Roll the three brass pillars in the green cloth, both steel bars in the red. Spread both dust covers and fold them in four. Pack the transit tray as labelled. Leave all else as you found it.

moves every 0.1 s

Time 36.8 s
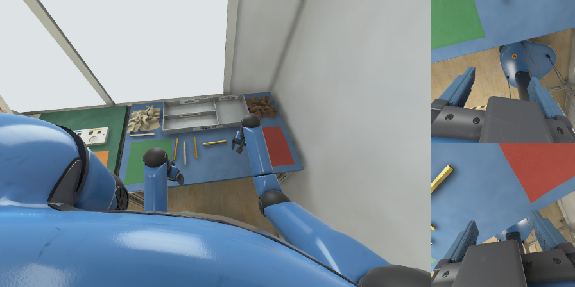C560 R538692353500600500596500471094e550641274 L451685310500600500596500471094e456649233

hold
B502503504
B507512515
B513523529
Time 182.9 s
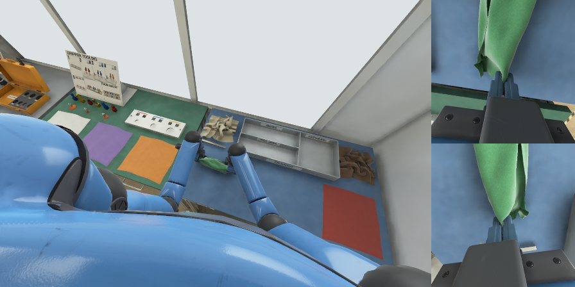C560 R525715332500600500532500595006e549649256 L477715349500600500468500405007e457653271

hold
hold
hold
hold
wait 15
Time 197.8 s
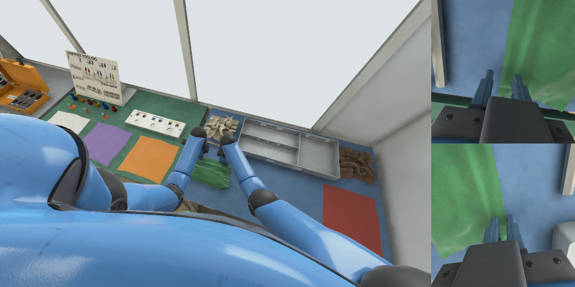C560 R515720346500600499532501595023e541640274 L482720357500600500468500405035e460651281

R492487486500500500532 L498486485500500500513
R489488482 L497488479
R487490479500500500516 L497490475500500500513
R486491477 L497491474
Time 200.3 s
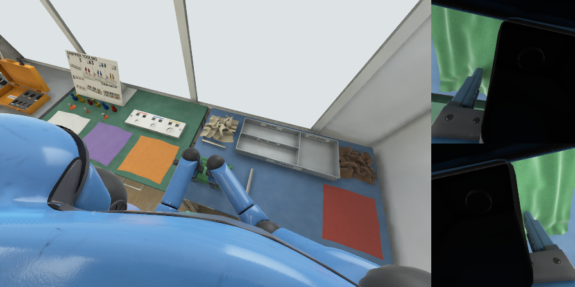C560 R502718319500600500532500595070e543650251 L476718328500600500468500405070e452653252

R500505501 L501505500
R500505500 L501505500
R500505500 L500505500
R500504500 L500504500
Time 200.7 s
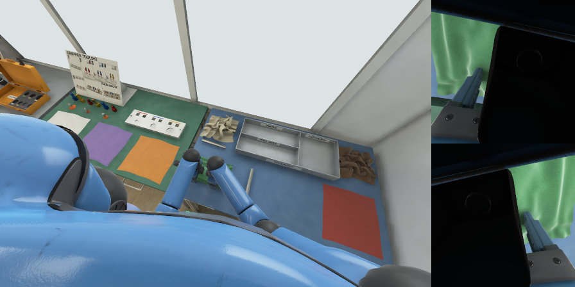C560 R502721319500600500532500595070e543649252 L476720328500600500468500405070e452653252

R500504500 L500504500
R500504500 L500504500
R500503500 L500504500
R500503500 L500504499
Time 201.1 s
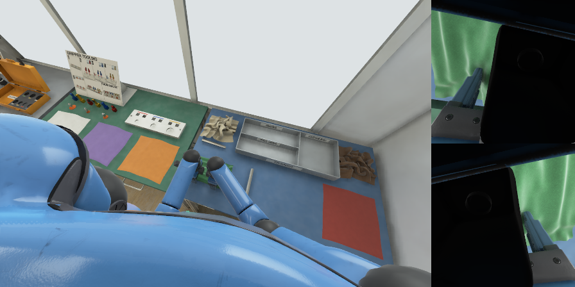C560 R502722319500600500532500595070e543649252 L476722328500600500468500405070e452653252

R500504500 L500504499
R500504500 L500504499
R500503500 L500503500
R500503500 L500503500
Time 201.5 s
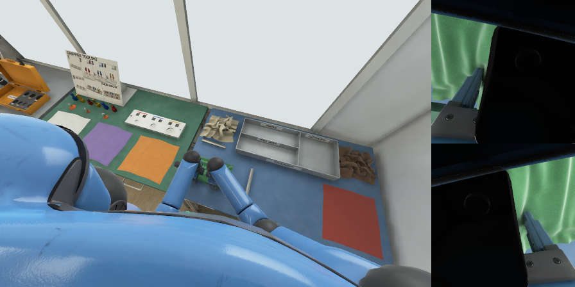C560 R502724319500600500532500595070e543649253 L476724328500600500468500405070e452653252

hold
hold
L499501499
hold
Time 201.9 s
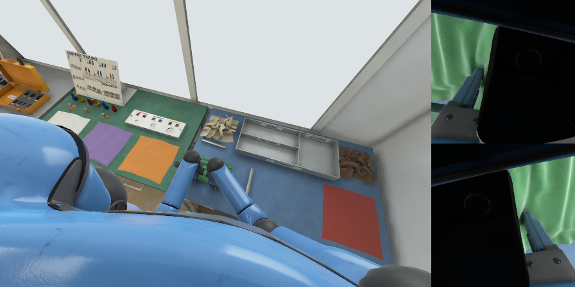C559 R502724319500600500532500595070e543649253 L476724328500600500468500405071e452653252

hold
R500500499500500500496 L500501501500500500495
R500500499500500500489 L500501501500500500488
L500501502
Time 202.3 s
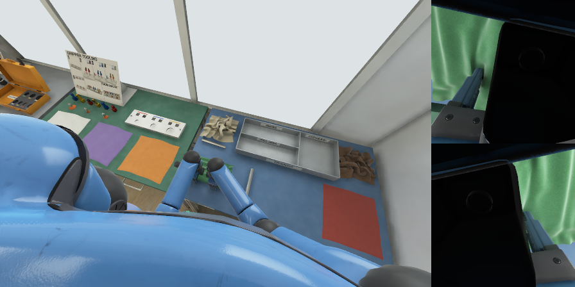C559 R502724319500600500532500595070e543649252 L476724328500600501468501405070e452653252

R500500500500500500460 L501501502499500500460
R500500501500500500460 L501501501499500500460
R500501500500500500460 L500501500499500500460
R499501498499499500490 L500501501500500500490
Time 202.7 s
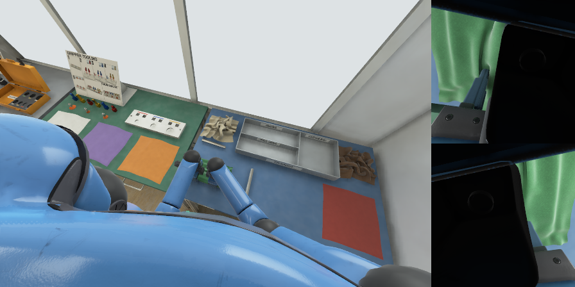C559 R502724320500600501532500595049e543649253 L476724329500600500468500405050e452653253

R499501498499499500490 L500501501500499500490
R500502499499499500490 L500501501500499500490
hold
hold
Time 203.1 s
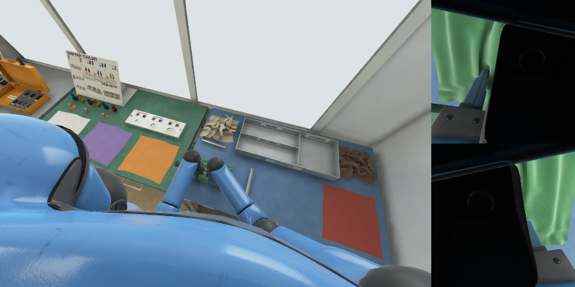C559 R502724320500600500532500595049e543649253 L476724329500600500468500405049e452653253

R499501498
hold
hold
hold
L500500501
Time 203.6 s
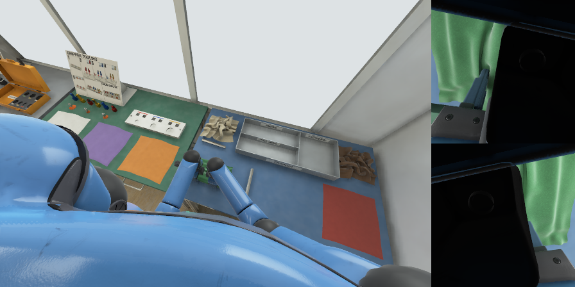C559 R502724320500600500532500595049e543649253 L476724329500600500468500405049e452653253

R500500498
R500499498 L500498501
R500498499 L500497501
R500496499 L500496501
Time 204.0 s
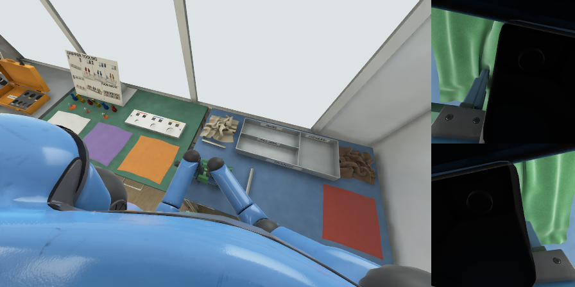C560 R502723319500600500532500595048e543649252 L476723328500600500468500405049e452653253

R500495498499500500490 L500494501
R500495498500500500490 L500494501
R500495499500499500490 L500494501
R499495500499499500490 L500495499500500500490
